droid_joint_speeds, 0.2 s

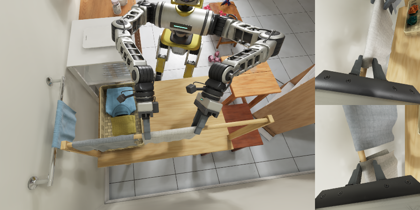R joints 110 6 -96 46 -98 48 -62, 722 -3 336, 80 28 -53, -49 -20 -85, 32. L joints 122 33 -106 78 83 -55 -27, 657 161 336, 78 -12 -61, -62 -25 -74, 29. Torso joints 282. Base. Camera 829 60 885, -38 -10 -92, -26 97 0

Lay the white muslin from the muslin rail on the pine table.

[0.00, -0.04, 0.03, -0.09, 0.04, 0.02, -0.08, 0.73, 0.00, 0.00, 0.01, -0.03, 0.01, 0.00, -0.03, 0.75, 0.000, 0.000, 0.000, 0.00]
